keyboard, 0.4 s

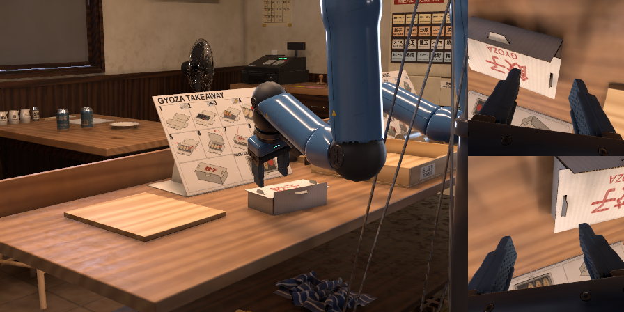R 241 338 1688, -45 88 14, -67 -23 -70, 74. L 86 336 1508, 4 86 50, -85 30 -44, 58. Base. Camera 1241, 0 19 98, 100 1 0

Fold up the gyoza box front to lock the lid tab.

R> d28 r15 s6 i14 q1 j2 z6 L> a39 r13 s17 i4 j15 z22
